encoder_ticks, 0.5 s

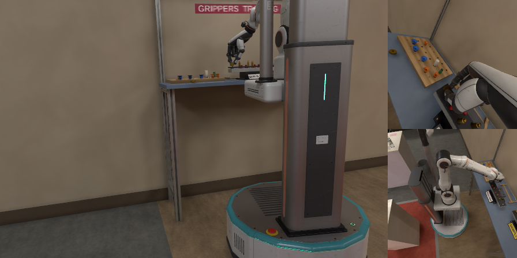R joints -5 -4 126 36 35 -76, 543 140 958, 4 3 -100, 79 61 5, 0, tips 35 63 169, 27 98 179, 8 57 91, -14 53 84, -30 53 78. Torso joints 457. Base. Camera -1202 553 934, 97 -7 -21, -9 -100 -5
1995,2008,3486,2456,2444,1185,0,35,63,169,27,98,179,8,57,91,-14,53,84,-30,53,78,457,0,0,2048

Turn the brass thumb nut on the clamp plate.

1976,2060,3433,2437,2427,1226,0,27,66,168,27,84,176,8,57,91,-14,53,84,-29,53,78,456,0,-1,2047
